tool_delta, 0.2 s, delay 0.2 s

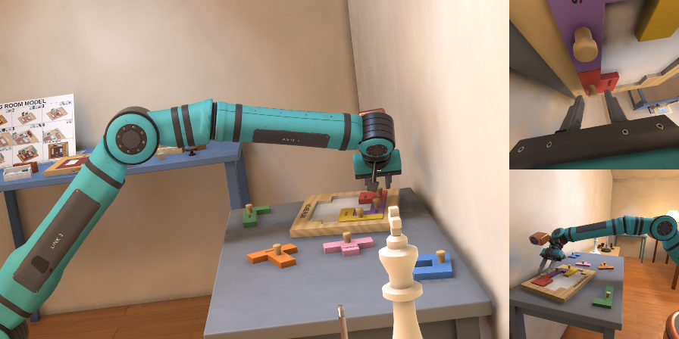R 245 491 1968, 5 70 71, -100 -1 8, 38. Camera 551, -3 20 98, 99 14 0

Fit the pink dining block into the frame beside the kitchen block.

R558528419508501509500
